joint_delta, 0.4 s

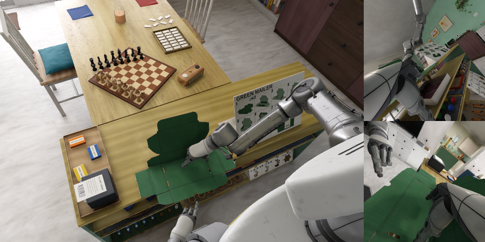R joints 55 44 -109 103 17 -14 40, 460 -67 778, 1 2 -100, 20 98 2, 73, tips 9 -10 133, 17 111 135, 6 47 81, -11 43 72. L joints -24 28 -53 99 8 14 -10, 268 39 726, 41 -47 -78, -50 59 -63, 73, tips 9 10 133, 16 -111 135, 6 -47 80, -11 -43 71. Torso joints 845. Base. Camera 90 241 1779, 50 -29 -82, -43 -90 6

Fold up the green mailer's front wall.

R482485503469497510492501t501500500i500501500m500500500r500500500 L568442456301537700486501t500500500i500498500r500500500 B500500500
